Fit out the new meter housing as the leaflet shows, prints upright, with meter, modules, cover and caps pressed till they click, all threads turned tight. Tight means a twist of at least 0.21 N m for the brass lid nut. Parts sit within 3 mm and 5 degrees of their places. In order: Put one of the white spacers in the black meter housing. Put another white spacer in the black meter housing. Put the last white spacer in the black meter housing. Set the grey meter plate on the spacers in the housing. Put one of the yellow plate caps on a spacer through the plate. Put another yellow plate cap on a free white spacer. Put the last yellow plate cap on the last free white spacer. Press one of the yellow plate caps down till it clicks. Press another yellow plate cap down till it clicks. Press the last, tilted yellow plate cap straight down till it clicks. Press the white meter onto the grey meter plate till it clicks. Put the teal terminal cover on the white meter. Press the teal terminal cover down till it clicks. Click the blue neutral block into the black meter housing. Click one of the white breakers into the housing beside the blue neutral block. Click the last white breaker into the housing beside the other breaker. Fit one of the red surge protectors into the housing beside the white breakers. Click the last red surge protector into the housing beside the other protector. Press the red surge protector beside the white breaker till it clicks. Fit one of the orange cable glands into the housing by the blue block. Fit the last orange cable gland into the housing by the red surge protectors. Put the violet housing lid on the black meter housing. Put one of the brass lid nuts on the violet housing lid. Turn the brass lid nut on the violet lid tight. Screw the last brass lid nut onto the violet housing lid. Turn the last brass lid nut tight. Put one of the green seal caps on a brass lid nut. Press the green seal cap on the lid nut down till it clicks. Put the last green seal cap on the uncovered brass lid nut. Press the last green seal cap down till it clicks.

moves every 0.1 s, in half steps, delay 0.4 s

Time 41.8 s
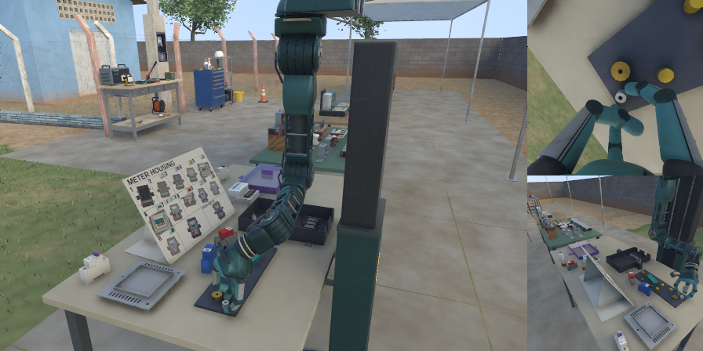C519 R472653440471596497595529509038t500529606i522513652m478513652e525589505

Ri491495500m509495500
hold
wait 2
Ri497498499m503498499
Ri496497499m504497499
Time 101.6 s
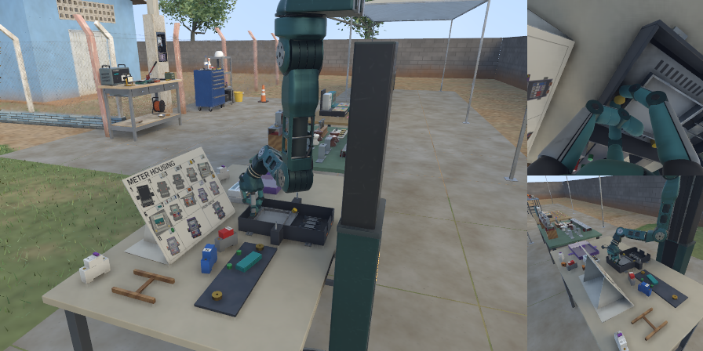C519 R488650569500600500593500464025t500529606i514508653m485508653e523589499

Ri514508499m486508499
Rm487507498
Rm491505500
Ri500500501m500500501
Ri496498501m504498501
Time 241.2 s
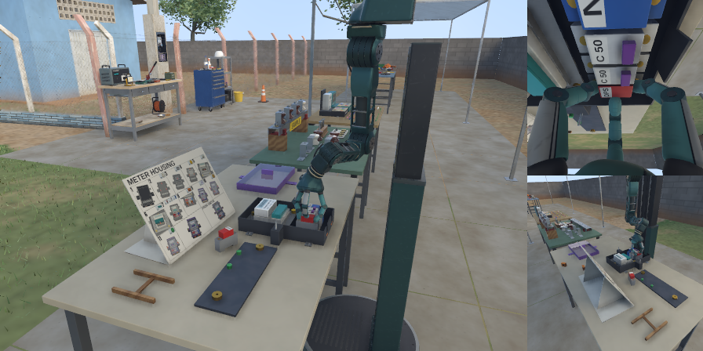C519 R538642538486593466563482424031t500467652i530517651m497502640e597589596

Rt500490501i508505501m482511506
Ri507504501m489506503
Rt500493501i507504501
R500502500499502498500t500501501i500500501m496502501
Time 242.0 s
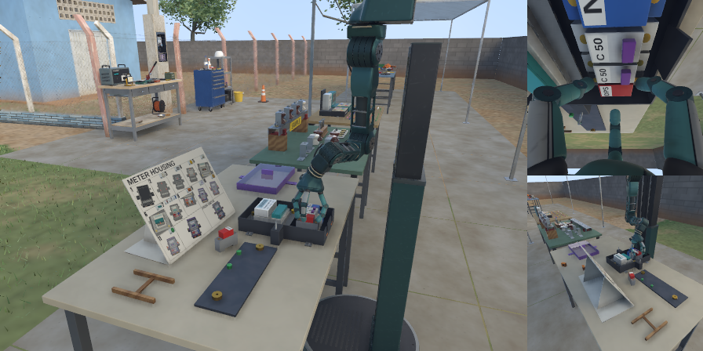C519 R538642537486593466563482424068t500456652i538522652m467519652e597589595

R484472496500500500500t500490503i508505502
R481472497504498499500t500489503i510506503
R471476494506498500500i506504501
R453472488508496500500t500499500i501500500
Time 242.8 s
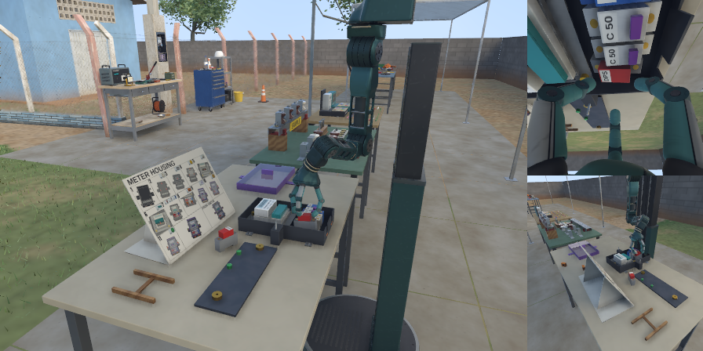C519 R532635536486594469559482421067t500457653i537521653m466520652e591589587

R385448474520492498500
R389448473521492500500
R389448473521492502500
R391450475521492500500
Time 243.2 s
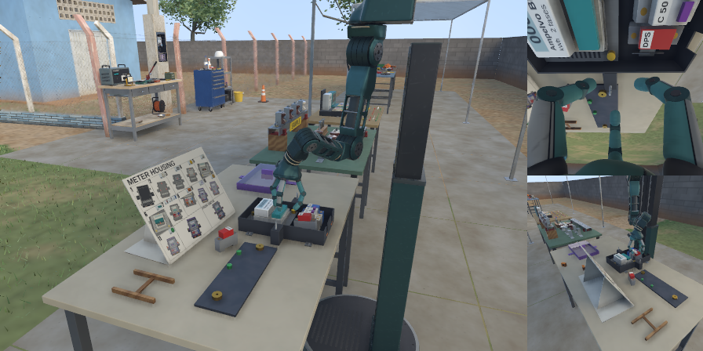C519 R511625531490598481563492423065t500459652i535520653m465520652e571585569

R393452474519494501500
R404456477517494501500
R427466483513496503500
R451478489509498502500
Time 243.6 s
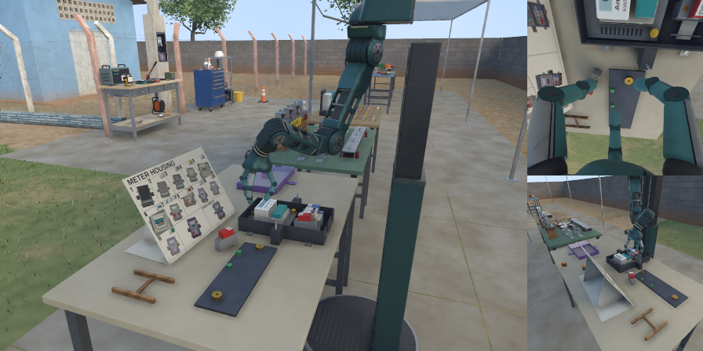C519 R486614526491600496568503427064t500460652i535520653m465520652e550572554

R471486494505498503500
R484492496
R491498498501500502500
R496498499
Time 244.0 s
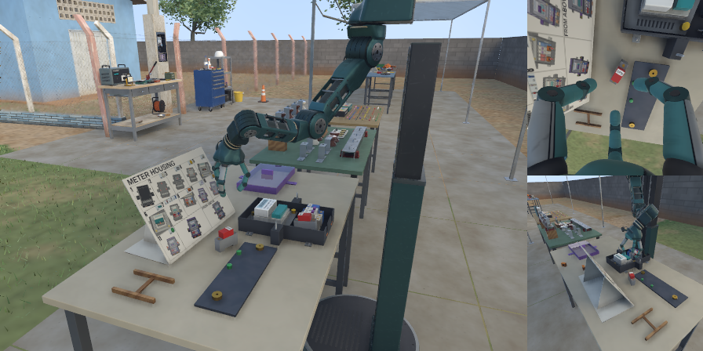C519 R467606521491599508571512430064t500460652i535520653m465520652e536555545

hold
hold
hold
R500502500
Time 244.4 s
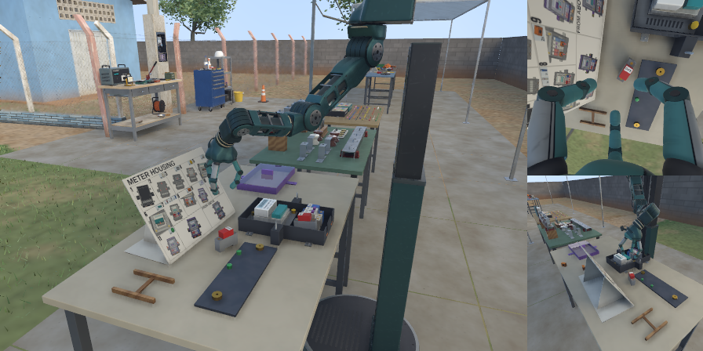C519 R464604521490599509571514431064t500460652i535520653m465520652e534552543

R500506500e499504498
R500518500e500518500
R500532500e500532500
R500544500e500538500
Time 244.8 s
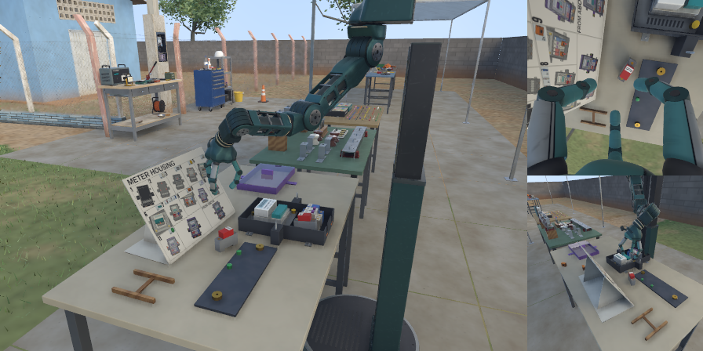C519 R464604521490599509571514431064t500460652i535520653m465520652e534552543

R500550500e500538500
R500544500e500538500
R500536500e500538500
R500536500e500538500
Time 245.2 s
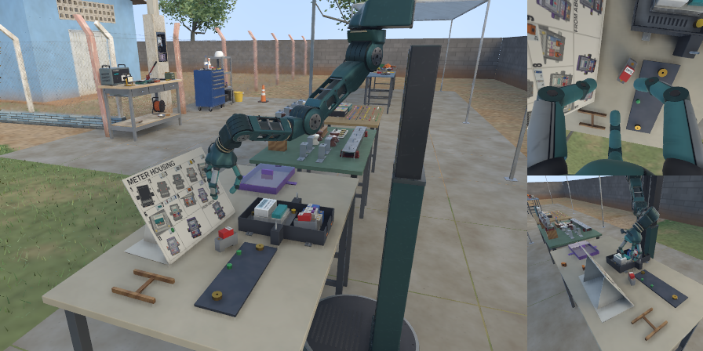C519 R464611521490599509571514431064t500460652i535520653m465520652e534558543

R501536502e500538500
R501536502e500536500
R500534500e499534498
R500536500e499536498
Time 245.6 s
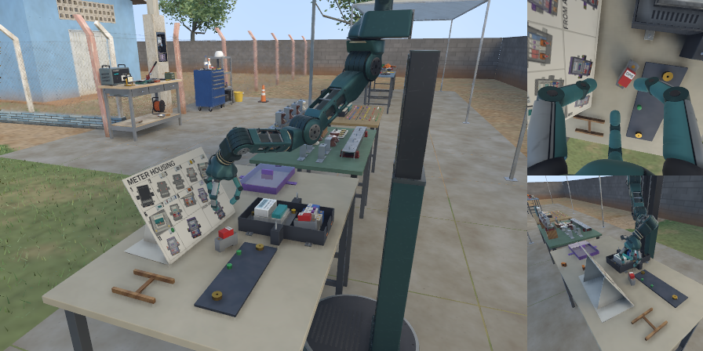C519 R464620521490599509571514431064t500460652i535520653m465520652e534566543

R500534500e499538498
R500536500e500538500
R500536500e500536500
R500536500e500536500
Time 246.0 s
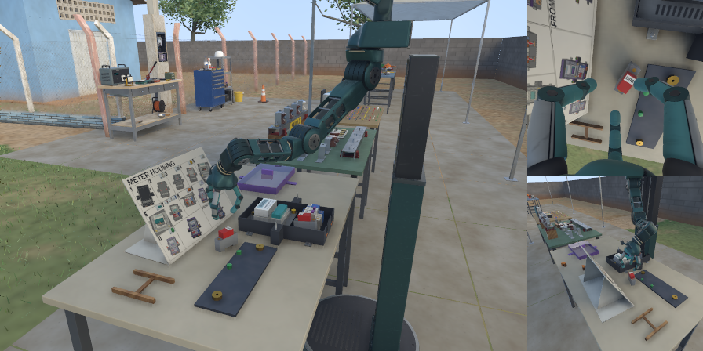C519 R464628521490599509571514431064t500460652i535520653m465520652e534574543

R500528500e499538498
R500514500e499528498
hold
hold
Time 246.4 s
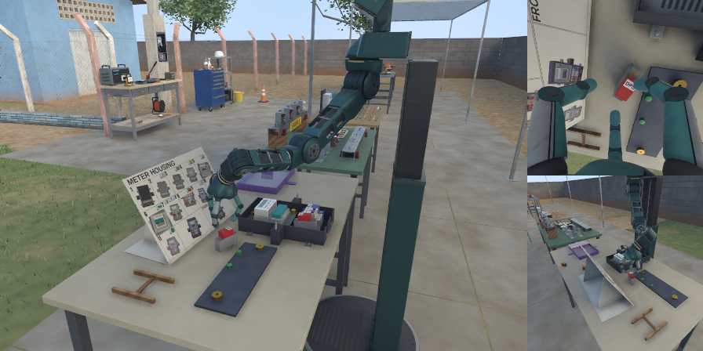C519 R464636521490599509571514431064t500460652i535520653m465520652e534582543

hold
hold
hold
hold
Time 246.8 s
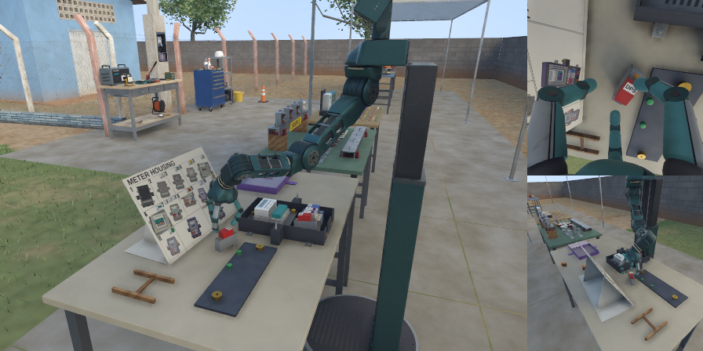C519 R464637520490599509571514431064t500460652i535520653m465520652e534586543

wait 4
R503504503502500499500
R505510505
R505516505
R502520501
R502522499
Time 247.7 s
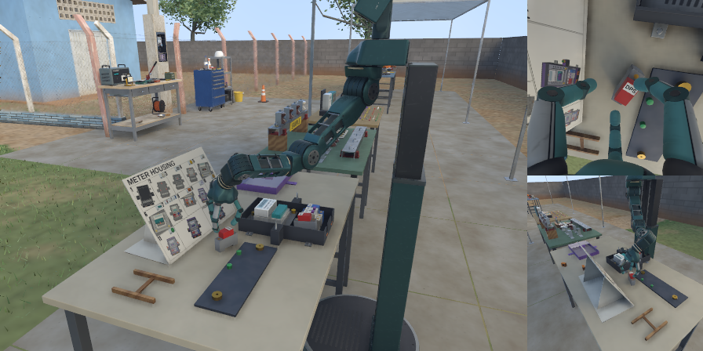C519 R464638521490599510571514431064t500460652i535520653m465520652e534586543

R500522500
R500516500
hold
R500502500
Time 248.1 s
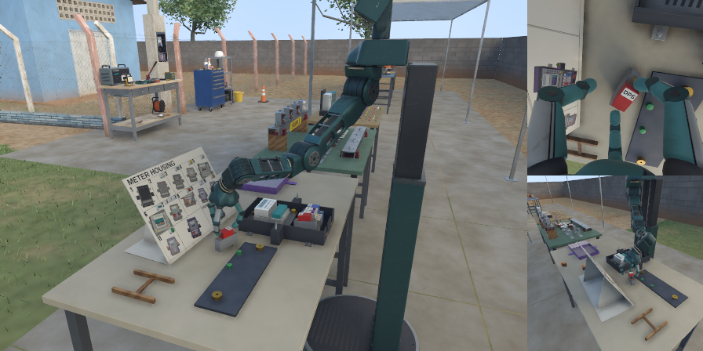C519 R465642521490599510571514431064t500460652i535520653m465520652e535587544

hold
hold
hold
Rt500505500i495497500m505497500
Rt500511500i490494500m509495500
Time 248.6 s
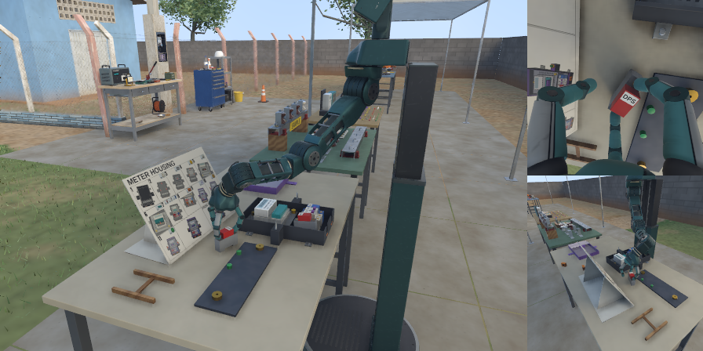C519 R465644521490599510571514431064t500460652i535520653m465520652e535587544

Rt500512500i489494500m510494500
Rt500503499i496498499m504498499
Rt500505498i490494496m510494496
Rt500510495i481489491m519489491
Rt500515494i476486488m524486489
hold
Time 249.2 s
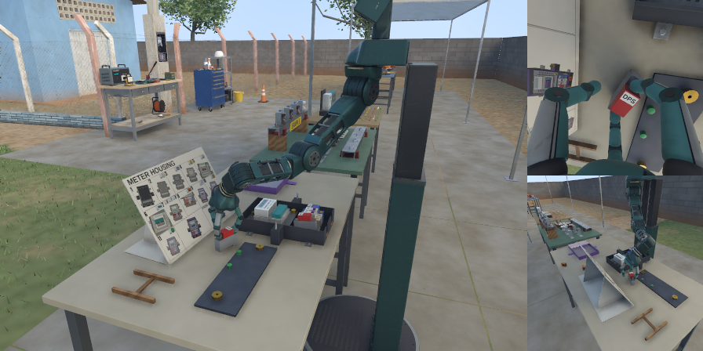C519 R465644521490599510571514431048t500471652i529517653m471517653e535587544

Rt500505498
hold
hold
hold
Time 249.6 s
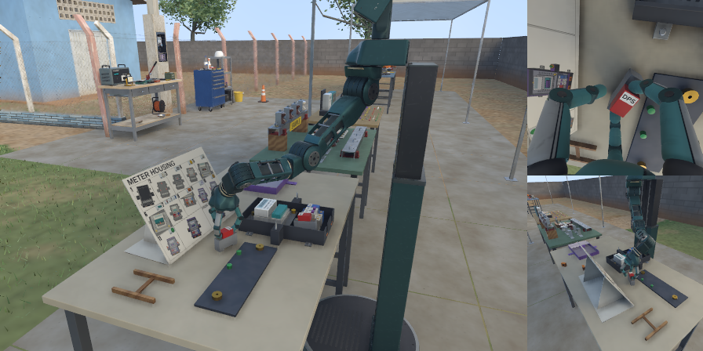C519 R464644521490599510571514431039t500482647i528516652m472516652e535587544

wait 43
R500498500
R500490500e500492500
R501476502e500478500
R501462502e500462500
R500450500e500454500
R502444499e500456500
